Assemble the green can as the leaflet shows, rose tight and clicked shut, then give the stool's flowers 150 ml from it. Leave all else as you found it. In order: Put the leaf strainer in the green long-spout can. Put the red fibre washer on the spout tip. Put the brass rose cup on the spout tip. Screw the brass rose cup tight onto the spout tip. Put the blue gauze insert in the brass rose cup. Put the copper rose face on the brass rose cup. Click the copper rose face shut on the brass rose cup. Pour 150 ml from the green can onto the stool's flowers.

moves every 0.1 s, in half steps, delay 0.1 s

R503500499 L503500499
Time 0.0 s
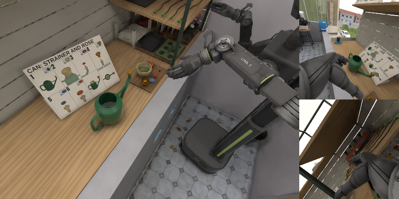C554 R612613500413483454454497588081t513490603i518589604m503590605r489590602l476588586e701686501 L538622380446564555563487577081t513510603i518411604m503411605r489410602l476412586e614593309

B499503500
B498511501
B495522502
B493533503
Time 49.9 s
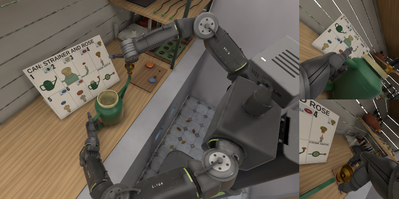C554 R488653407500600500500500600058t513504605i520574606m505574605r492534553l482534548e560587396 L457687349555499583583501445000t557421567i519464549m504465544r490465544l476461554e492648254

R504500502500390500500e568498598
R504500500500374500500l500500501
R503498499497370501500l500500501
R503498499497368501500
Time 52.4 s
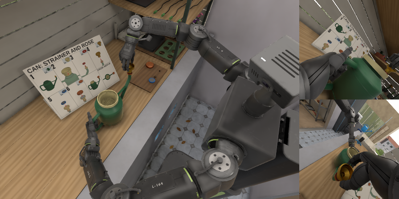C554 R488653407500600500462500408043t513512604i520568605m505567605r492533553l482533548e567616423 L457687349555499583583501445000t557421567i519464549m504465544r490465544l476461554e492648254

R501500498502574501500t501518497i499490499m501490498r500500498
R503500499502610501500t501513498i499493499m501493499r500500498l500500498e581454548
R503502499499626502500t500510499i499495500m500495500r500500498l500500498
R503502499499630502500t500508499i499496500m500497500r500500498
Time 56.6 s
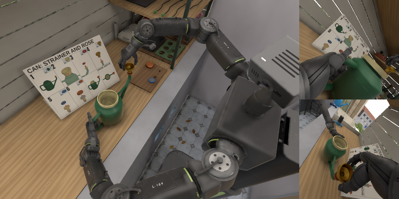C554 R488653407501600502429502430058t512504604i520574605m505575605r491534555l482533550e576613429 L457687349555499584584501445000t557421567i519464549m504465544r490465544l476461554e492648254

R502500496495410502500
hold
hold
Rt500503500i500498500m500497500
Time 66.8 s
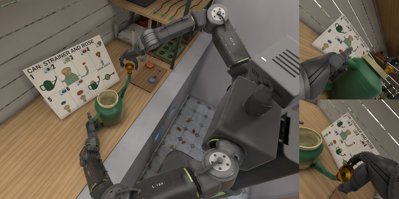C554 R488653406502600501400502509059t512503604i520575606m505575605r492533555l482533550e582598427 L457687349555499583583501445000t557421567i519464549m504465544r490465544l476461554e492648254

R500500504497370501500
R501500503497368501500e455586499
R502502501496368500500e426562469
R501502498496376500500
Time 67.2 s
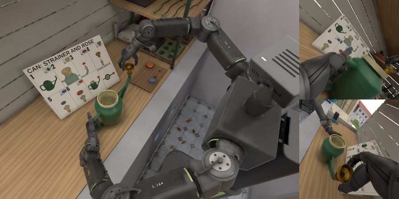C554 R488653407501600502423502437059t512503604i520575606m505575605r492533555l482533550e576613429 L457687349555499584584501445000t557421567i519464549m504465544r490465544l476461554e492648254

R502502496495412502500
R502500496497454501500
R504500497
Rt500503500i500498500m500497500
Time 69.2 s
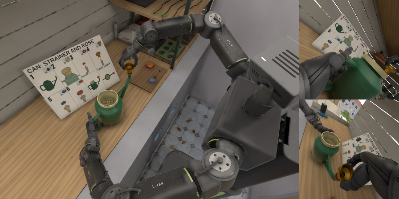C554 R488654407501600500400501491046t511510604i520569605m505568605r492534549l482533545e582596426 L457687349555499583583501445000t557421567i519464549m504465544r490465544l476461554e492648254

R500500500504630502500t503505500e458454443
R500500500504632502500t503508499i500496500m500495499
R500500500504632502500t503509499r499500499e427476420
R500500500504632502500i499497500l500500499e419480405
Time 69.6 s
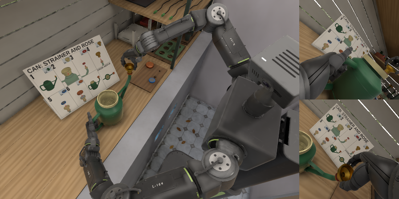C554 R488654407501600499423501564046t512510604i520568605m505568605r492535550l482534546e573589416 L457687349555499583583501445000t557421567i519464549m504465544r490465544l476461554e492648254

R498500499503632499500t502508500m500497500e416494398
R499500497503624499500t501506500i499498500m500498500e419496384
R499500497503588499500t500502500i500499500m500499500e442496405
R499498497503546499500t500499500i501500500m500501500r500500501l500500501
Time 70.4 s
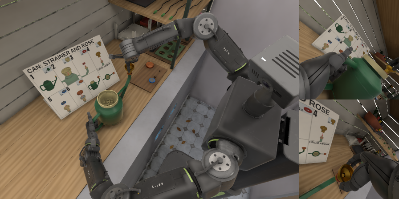C554 R488653407500600500501500600050t512508604i520570605m505570606r491535550l481534546e559587396 L457687349555499584584501445000t557421567i519464549m504465544r490465544l476461554e492648254

Rt501496500r500500502
Rr500500503l500500501
Ri499501500l500500501
R502500501500492500500l500500501
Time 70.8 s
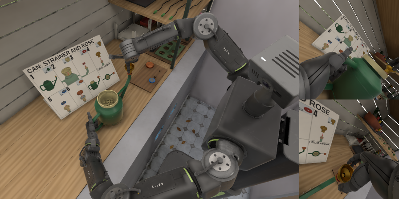C554 R488653407500600500501500600058t513504604i521575605m505574606r491535552l482534547e559587396 L457687349555499583583501445000t557421567i519464549m504465544r490465544l476461554e492648254

R502500501500456500500r500500502l500500501
R502502501500414500500l500500501e552488569
R504502500500384500500t500501500l500500501e573504605
R504500500499372502500
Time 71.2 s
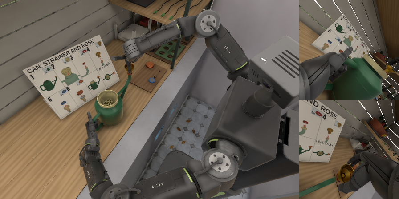C554 R488654407501600500471500596059t513503604i520575605m505574606r491535554l481534548e566586405 L457687349555499583583501445000t557421567i519464549m504465544r490465544l476461554e492648254

R503498499499370502500r500499501l501500501
R503498499497368501500e573536593
R503500499497370501500
R503500504499370502500l500499501
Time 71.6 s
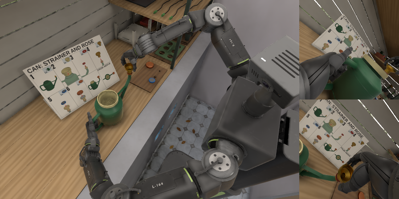C554 R488654406502600500412501547058t513504604i520575605m505574606r491534555l482534549e579592421 L457687349555499583583501445000t557421567i519464549m504465544r490465544l476461554e492648254

R503500504499370502500
R500500504499370502500
R501500503497368501500
R501500503496368503500e454586500
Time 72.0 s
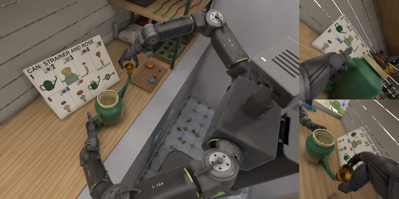C554 R488653407502600502404502471058t513504604i520575605m505574606r491534556l482533550e581607430 L457687349555499584584501445000t557421567i519464549m504465544r490465544l476461554e492648254

R502502501496368500500e432560470
R501502498496376500500
R502500496496412500500
R502500496497454501500
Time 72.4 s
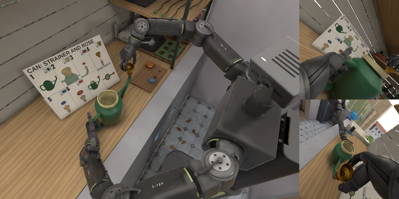C554 R488654407500600501451501413058t513504604i520575605m505574606r491534556l482533550e569616424 L457687349555499584584501445000t557421567i519464549m504465544r490465544l476461554e492648254

hold
R503502499500496500500t500504500i500497500m500497500
Rt500506500i500495500m500495500
Ri500495500
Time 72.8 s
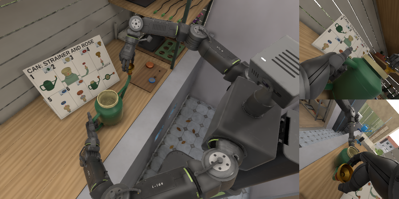C554 R488654407500600500462500408055t513506604i520574605m505573606r491534556l482533550e567617423 L457687349555499583583501445000t557421567i519464549m504465544r490465544l476461554e492648254

R503500499t500504500i500495500m500496500
Rt500509500i500495500m500495499r500500499
Rt501523496i499489499m500489497r500500498l501500498
R503500499500508500500t503535490i499483497m500484495r500500497
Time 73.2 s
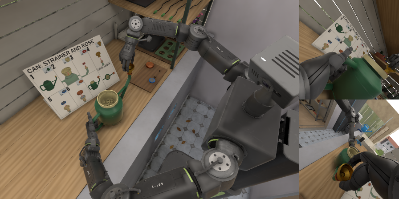C554 R488654407500600500462500408046t513510605i520569605m505569605r491534555l482533550e567617423 L457687349555499583583501445000t557421567i519464549m504465544r490465544l476461554e492648254

R502500501500544500500t502530492i499485498m500486496
R503500499500586500500t502524495i499487499m500488498r500500498l501500498e567468545
R503500499500616500500t502518497i499491499m500492499r500500498
R503500499499628502500t502513498i499493499m500494499r500500498l500500498
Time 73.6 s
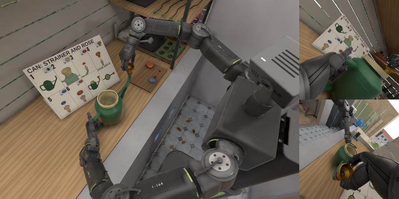C554 R488654407501600501435501424044t512512605i520568605m505568605r492533552l483533547e576612429 L457687349555499583583501445000t557421567i519464549m504465544r490465544l476461554e492648254

R501500498499630502500t502510499i499495500m500495500r500500498l500500498e550408500
R502500496501630503500t502507499i499496500m500496500r500500498
R502500496501630503500t502506500i499497500m500498500r500501498l500501499e500400453
R501500498501630503500t502505500i499498500r500501499
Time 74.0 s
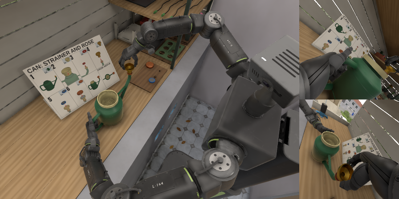C554 R488654407501600500400501491045t512510604i520568605m505568605r492533550l482533545e582596426 L457687349555499583583501445000t557421567i519464549m504465544r490465544l476461554e492648254

R500500500501632503500m500499500r500502500l500501501e458456443
R500500500502632501500t503507500m500498500r500501501
R498500499502632501500t503511499i500496500m500496500e429478421
R498500499504632500500t503514498i500495499m500495499r500501499l500500499e419480405
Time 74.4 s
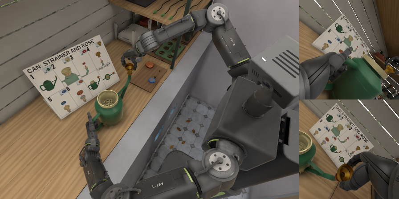C554 R488654407501600499423501564046t512510605i519568605m505568605r492535550l482534546e573589416 L457687349555499583583501445000t557421567i519464549m504465544r490465544l476461554e492648254

R498500499504632500500m500495499r500501498e416494398
R501502498503624499500t502509499i500496500m500496499r500500499e419494384
R501500498503588499500t501502500i500499500m500499500l500500501
Rt500499500i500500501m500501500r500500501e469494440
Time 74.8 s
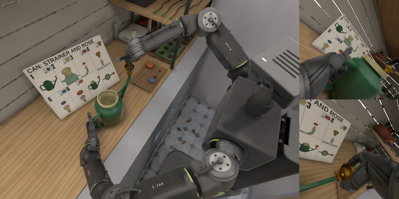C554 R488654407500600499489501599045t512511604i520568605m505568605r492535549l482534545e561587399 L457687349555499584584501445000t557421567i519464549m504465544r490465544l476461554e492648254

Rt500498500i500501500m500501500r500500501
Rt500498500i500502500m500502500
Rt500497500i500503500m500503500
Rt501495500i500505500m500506500r500499501
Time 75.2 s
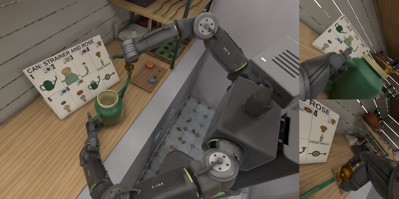C554 R488654407500600500501500600050t512508604i520570605m505570605r492535550l481534546e559587396 L457687349555499584584501445000t557421567i519464549m504465544r490465544l476461554e492648254

Rt501496500r500499503l500500501
Rm500503500r500498503
Rl500500501
Rr500500503l501499503
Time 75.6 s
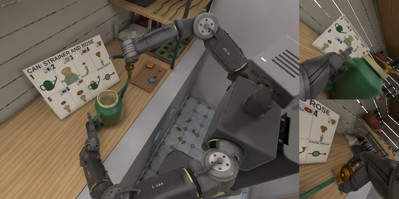C554 R488654407500600500501500600058t512504604i520574606m505575605r492533553l481534547e559587395 L457687349555499583583501445000t557421567i519464549m504465544r490465544l476461554e492648254

hold
hold
R502500501500458500500
R502502501500414500500l500500501e553490571
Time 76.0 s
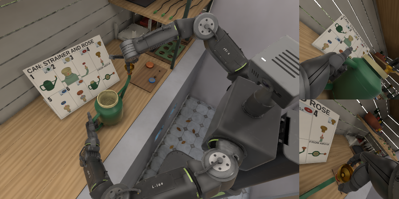C554 R488654407500600500496500600059t512504604i520574606m505575605r492534555l482533549e560587396 L457687349555499583583501445000t557421567i519464549m504465544r490465544l476461554e492648254

R503500499500380500500e575504610
R504500500499370502500
R503498499497368501500
R503500499497368501500e573536593
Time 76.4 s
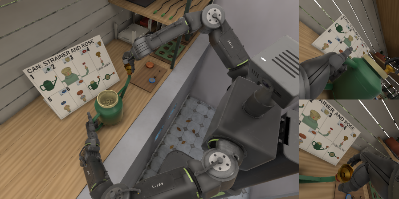C554 R488654407501600500429500571059t512504604i520574606m505575605r492534555l482533550e573588414 L457687349555499583583501445000t557421567i519464549m504465544r490465544l476461554e492648254

R503500499497368501500
R502500501499370502500
R503500504499370502500
R502500505498370504500
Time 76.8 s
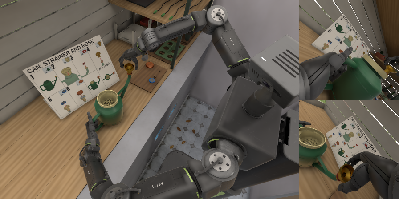C554 R488654406502600501400502500059t512504604i520574606m505575605r492534555l482533550e581599427 L457687349555499583583501445000t557421567i519464549m504465544r490465544l476461554e492648254

R500500504496368503500
R501500503496368503500e455584499
R502500501497368501500
R501500498497376501500e415540447
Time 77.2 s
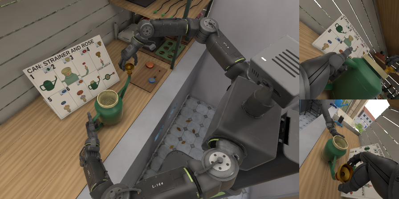C554 R488654407501600502429502429059t512504604i520574606m505575605r492534555l482533550e576613429 L457687349555499584584501445000t557421567i519464549m504465544r490465544l476461554e492648254

R502502496496412500500
R502500496497452501500
hold
Rt500503500i500498500m500497500
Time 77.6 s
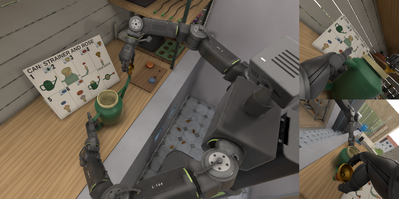C554 R488654407500600500462500408059t512504604i520574605m505575605r492534555l482533550e567616423 L457687349555499584584501445000t557421567i519464549m504465544r490465544l476461554e492648254

Rt500505500i500496500m500495500
Rt500505500i500496500
Rt500505500i500495500m500495500
Rt500504500i500498500m500498500
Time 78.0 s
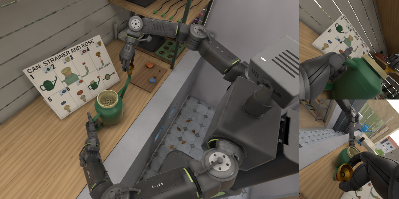C554 R488654407500600500462500408048t513509604i520570606m505570606r492534555l482533550e567616423 L457687349555499583583501445000t557421567i519464549m504465544r490465544l476461554e492648254

Rt501516498i499493499m500492498r500500498l500500498
Rt502528494i499486498m500486496
Rt503533491i498484497m500484495r500500497
R503500499500508500500t502526494i499488498m500488497l501500498
R502500501500544500500t501521496i499489499m500489498r500500498
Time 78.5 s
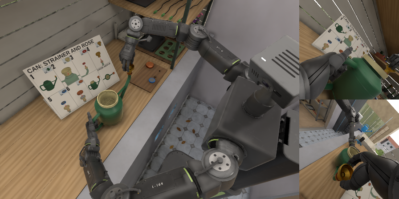C554 R488654407500600500461500408044t513512604i520568605m505568605r492534553l482533548e567616423 L457687349555499583583501445000t557421567i519464549m504465544r490465544l476461554e492648254

R502502501500586500500t501515498i499492500m500492499r500500498l501500498e567472545
R502502501499618502500t501511499i499494500m500493500r500500498l500500498
R503502499499628502500t501508500i499496500m500495500r500500498
R501500498499630502500t501506500i499496500r500500498l500500498e550408500
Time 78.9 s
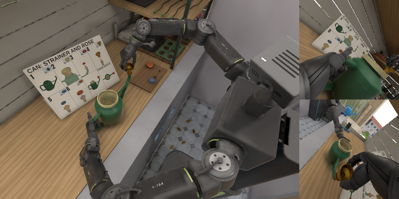C554 R488654407501600501416501446045t512511605i521569605m506569606r492534550l482533546e579610430 L457687349555499583583501445000t557421567i519464549m504465544r490465544l476461554e492648254

R502502496499630502500t501505500i499497500m500496500r499501499l500501499
R504502497499630502500t501505500i499498500m499497500l500501500e500400453
R503502499501630503500t501506499m499497499r500501501e478424443
R502502501501632503500t502509499i500496500m500495499e458456443
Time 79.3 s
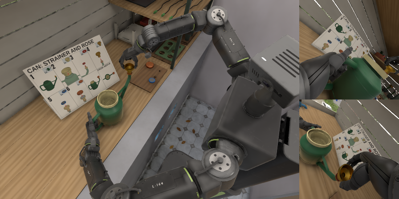C554 R488654407501600499402501520046t512510605i520569605m505569606r491534549l482534545e581593424 L457687349555499583583501445000t557421567i519464549m504465544r490465544l476461554e492648254

R500502500504632502500t502512498i500494499m500493498r500501499l500500499
R500502500502632501500t502513498i499493499e427476420
R500502500503632499500t502512499r500501498l500501498e419480405
R502500501503632499500t502510499i499496500m500495499r500501498
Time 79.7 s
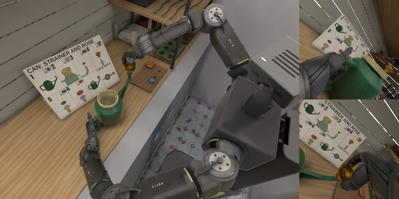C554 R488654407500600498445501584045t513510604i520568605m505568605r492535548l482534544e570588412 L457687349555499583583501445000t557421567i519464549m504465544r490465544l476461554e492648254

R503502499504624497500t501507500i500497500m500497500r500500499e419496384
R503500499503588499500t500503500i500499500m500499500r500500501l500499501e442494405
Rt499500500i500501500m500501500l500499501
R501500498t500499500m500501500r500500501
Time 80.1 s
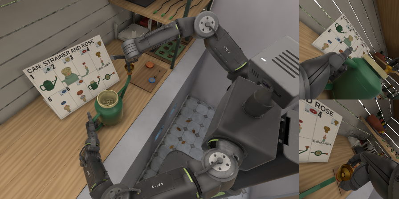C554 R488654407500600499500501600047t512510604i520569605m505569605r492536548l482534544e560587397 L457687349555499583583501445000t557421567i519464549m504465544r490465544l476461554e492648254

R503502499503504499500t501498500i500502500m500502500
R503500499t501498500i500502500m500502500
Rt500495500i500505500m500505500r500499501l500500501
Rt500496500m500504500r500500502
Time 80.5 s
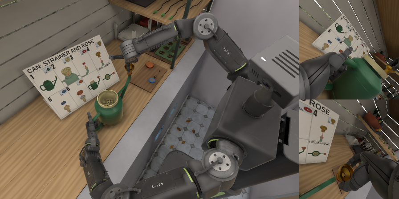C554 R488654407500600500501500600053t513507604i520572605m505572605r492535549l481534544e559587395 L457687349555499583583501445000t557421567i519464549m504465544r490465544l476461554e492648254

Rr500501503l501498503
Rr500500503l501498503
R502502501500492500500r500500503
R502502501500458500500
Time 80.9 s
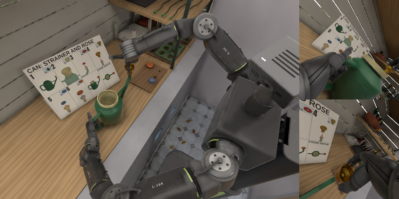C554 R488654407500600501500499600058t513504604i520574605m505574605r492535552l482532547e559587396 L457687349555499583583501445000t557421567i519464549m504465544r490465544l476461554e492648254

R502502501498420499500l500500501
R504500500498392499500r500499501l500500501e567502599
R504498500499382502500l500500501
R504498502499378502500l500500501
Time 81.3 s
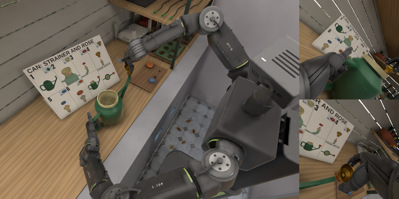C554 R488654407501600500448500586058t513504604i520574605m505574605r492535554l482532548e569587409 L457687349555499583583501445000t557421567i519464549m504465544r490465544l476461554e492648254

R502498501499378502500r500499501
R503500499497378501500
R502500501497378501500l500501501e552556573
R504500502499378502500r500500501
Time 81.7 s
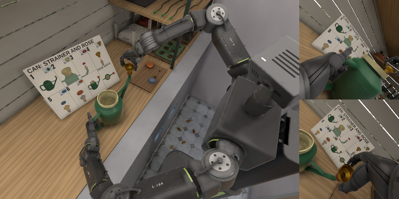C554 R488654406502600500404501529058t513504604i520574605m505574605r492534555l482532549e580593424 L457687349555499583583501445000t557421567i519464549m504465544r490465544l476461554e492648254

R501500503499378502500
R501500503499380502500
R501500503496386503500
R502500501496418503500
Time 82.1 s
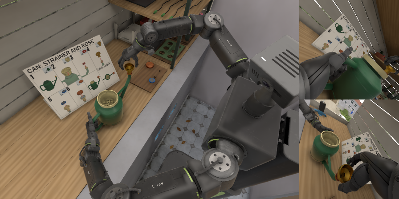C554 R488654407501600502409501459058t513504604i520574605m505574605r492534556l482533550e581608431 L457687349555499583583501445000t557421567i519464549m504465544r490465544l476461554e492648254

hold
hold
Rt500503500i500497500m500497500
Rt500509500i500491500m500492500
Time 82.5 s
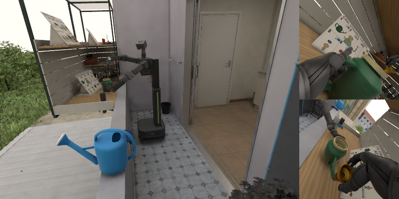C520 R340588815500600500473500404057t513504604i520574605m505574605r492534556l482533550e396546891 L352621750490499600600501510000t557421567i519464549m504465544r490465544l476461554e439582698

Rt500502500i500499500m500497500
Rt500511500i499495500m500495500r500500499l500500499
Rt501523496i499489499m500490498r500500497l500500498
Rt503536490i498481497m500483496l501500498
